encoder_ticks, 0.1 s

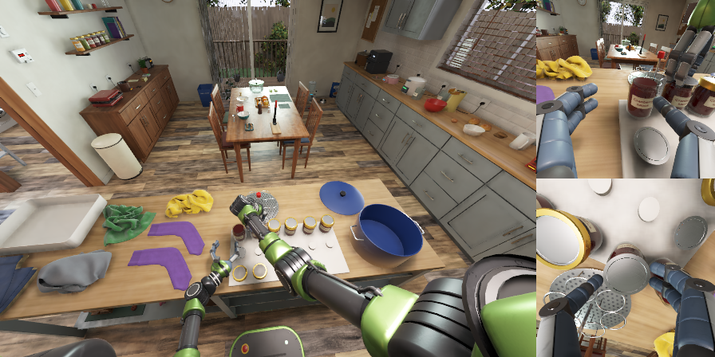R joints -29 31 56 -40 -86 -89, 611 -2 983, 0 1 -100, -52 86 1, 64, tips 0 -40 145, 12 41 147, -12 40 147. L joints 7 -15 79 102 -56 -23, 517 151 978, 98 -13 -14, -13 -99 0, 76, tips 0 47 145, 12 -46 146, -12 -46 146. Torso joints 826. Base. Camera 114 -8 1834, 70 -8 -71, -11 -99 0
1714,2400,2681,1597,1070,1038,64,0,-40,145,12,41,147,-12,40,147,2129,1873,2944,3203,1413,1783,76,0,47,145,12,-46,146,-12,-46,146,826,0,0,2048

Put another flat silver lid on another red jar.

1714,2392,2723,1598,1046,1011,77,0,-49,145,12,49,147,-12,48,147,2129,1873,2944,3203,1413,1783,77,0,47,145,12,-46,146,-12,-46,146,826,0,0,2048
